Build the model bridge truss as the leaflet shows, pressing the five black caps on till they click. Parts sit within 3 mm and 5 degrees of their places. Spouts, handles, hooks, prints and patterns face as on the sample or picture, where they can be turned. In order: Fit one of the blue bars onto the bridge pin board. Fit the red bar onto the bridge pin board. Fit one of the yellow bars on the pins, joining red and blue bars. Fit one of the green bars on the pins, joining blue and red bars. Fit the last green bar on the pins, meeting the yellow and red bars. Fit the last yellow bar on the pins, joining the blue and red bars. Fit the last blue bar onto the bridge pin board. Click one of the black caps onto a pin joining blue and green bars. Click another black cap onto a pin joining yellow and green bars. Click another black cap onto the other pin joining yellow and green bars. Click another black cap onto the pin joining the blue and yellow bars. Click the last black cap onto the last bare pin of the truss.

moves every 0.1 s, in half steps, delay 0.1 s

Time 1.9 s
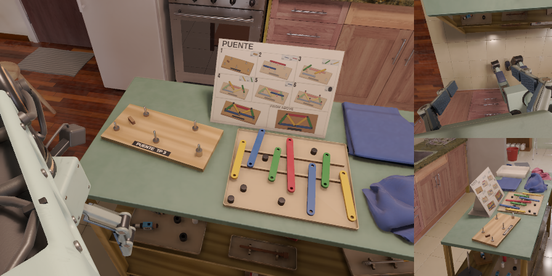C546 R454610297500600500600500500138e508536228

hold
B502501500
B508505500
B515511500
B523517500
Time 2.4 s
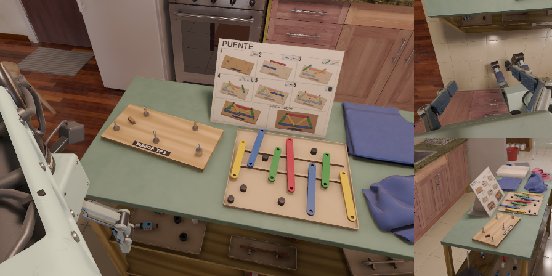C546 R454609298500600500600500500138e507536229

B530522500
B536526500
B542529500
B545531500
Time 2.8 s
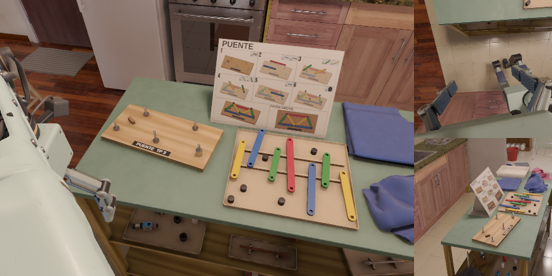C546 R443610313500600500600500500138e498536242

B548534501
B549535501
B550536500
B550535500
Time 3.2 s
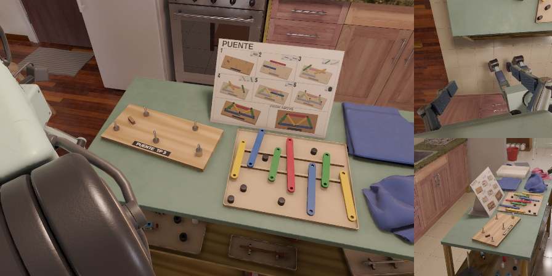C546 R427610335500600500600500500138e483536263

B548534500
B546532500
B542530500
B536526500
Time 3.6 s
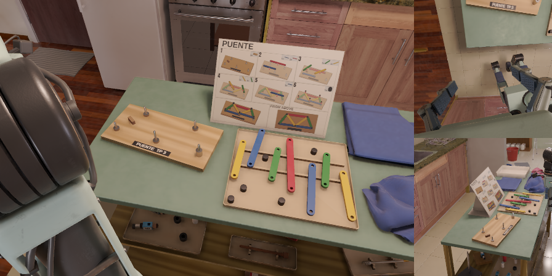C546 R412610356501600500600499500138e468536284

B530522500
B523517500
B517512500
B509506500
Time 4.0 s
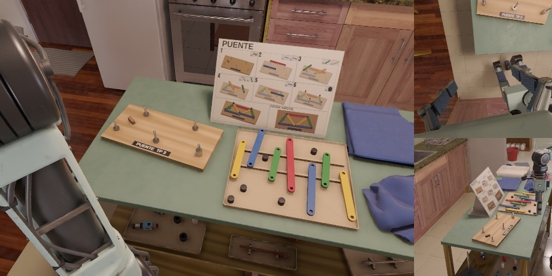C546 R404610367501600499600499500138e457536298

hold
hold
hold
hold
